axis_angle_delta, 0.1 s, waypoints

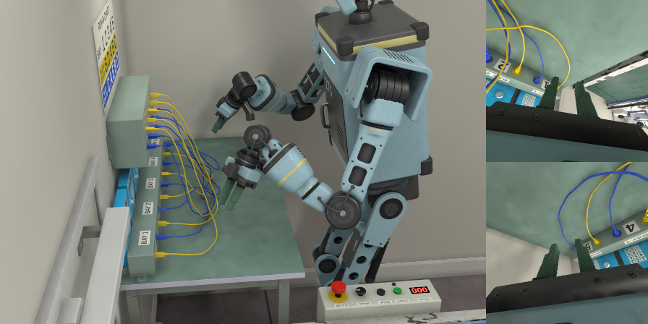R 438 -287 139, 47 -25 -85, 47 88 0, 30. L 436 248 139, 46 26 -85, -49 87 0, 30. Base. Camera 489 1644 982, -6 -89 -46, -100 8 -2

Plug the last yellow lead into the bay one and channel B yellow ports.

done
